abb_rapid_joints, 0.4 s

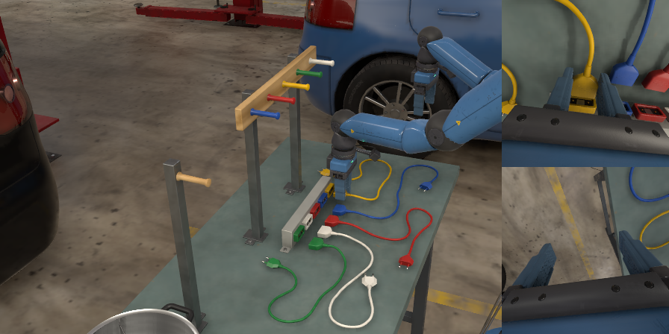R joints 16 21 94 0 -115 -16, 531 -341 158, 0 0 -100, 0 100 0, 94. L joints -15 36 47 0 -83 21, 614 77 34, 0 0 -100, -11 99 0, 37. Torso joints 766. Base. Camera -31 1432 980, 51 -71 -49, -83 -55 -6
T_ROB_R: MoveAbsJ [15.5,20.8,93.8,0.0,-114.6,-15.5], vmax, fine, tool0;
T_ROB_R: g_MoveTo 94.0;
T_ROB_L: MoveAbsJ [-14.6,35.7,46.8,-0.1,-82.5,21.2], vmax, fine, tool0;
T_ROB_L: g_MoveTo 36.8;
Set_torso [765.7];
Set_base [0.0,0.0,0.0];

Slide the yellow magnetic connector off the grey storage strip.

T_ROB_R: MoveAbsJ [15.5,20.8,93.7,0.0,-114.5,-15.5], vmax, fine, tool0;
T_ROB_L: MoveAbsJ [-15.3,32.7,48.2,-0.1,-81.1,21.9], vmax, fine, tool0;
T_ROB_L: g_MoveTo 46.8;
